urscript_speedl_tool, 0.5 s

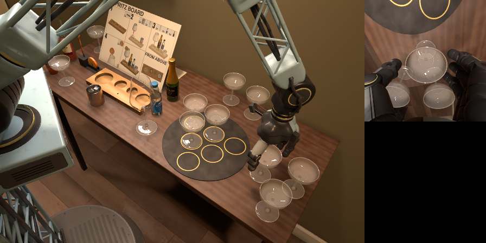R 268 717 539, 0 100 0, 79 0 61, 108, tips 0 -66 176, 30 55 178, 0 65 178, -30 55 178. Base. Camera 832, 0 72 69, 100 0 0

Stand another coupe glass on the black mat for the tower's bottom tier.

speedl(in_tool([0.000, 0.000, 0.000, 0.00, 0.00, 0.00]), a=5)
rq_move(119)
set_thumb([0.000, 0.019, 0.000])
set_index([0.000, -0.006, 0.000])
set_middle([0.000, -0.014, 0.000])
set_ring([0.000, -0.008, 0.000])
set_base([0.000, 0.000, 0.000])
